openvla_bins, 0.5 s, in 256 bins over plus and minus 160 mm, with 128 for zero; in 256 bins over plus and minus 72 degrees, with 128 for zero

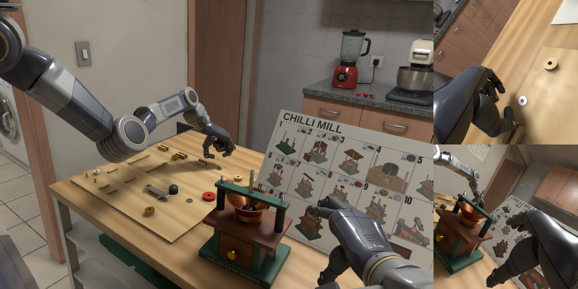R 172 166 528, -19 43 88, 3 -90 44, 96, tips 15 -12 123, 21 106 124, 4 106 125, -13 107 122, -28 104 102. L 5 48 1073, -3 92 40, -94 11 -32, 15, tips 17 -26 107, 17 -68 107, 6 -44 74, -10 -40 66, -21 -39 60. Base. Camera 1392, 3 -92 -40

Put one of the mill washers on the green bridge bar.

128 128 128 128 128 128 255 128 128 128 128 128 128 128 128 128 128 128 128 128 128 128 131 157 127 128 128 128 42 128 128 128 128 128 128 128 128 128 128 128 128 128 128 128 128 128 128
